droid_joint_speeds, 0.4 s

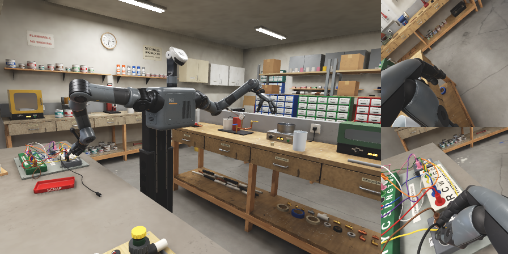R joints -45 100 -100 114 -15 -29 -28, -362 -484 88, -33 -64 -69, -79 59 -17, 0, tips 17 37 124, 24 56 125, 6 43 75, -13 40 67. L joints -30 65 65 106 86 -92 -12, 333 636 357, 0 0 -100, -100 0 0, 96, tips 17 13 122, 29 -106 123, 6 -107 125, -18 -107 121. Torso joints 754. Base. Camera 1102 -838 503, -71 68 -17, 69 73 2

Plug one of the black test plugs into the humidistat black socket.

[0.03, -0.06, 0.00, -0.05, 0.07, 0.00, -0.05, 1.00, 0.004, 0.042, -0.014, -0.003, -0.024, -0.013, 0.000, -0.001, -0.005, 0.001, -0.002, -0.005, 0.00, -0.01, 0.01, 0.02, 0.00, -0.01, 0.01, 0.00, 0.000, 0.000, 0.000, 0.000, 0.000, 0.000, 0.000, 0.000, 0.000, 0.000, 0.000, 0.000, 0.000, 0.000, 0.000, 0.000]
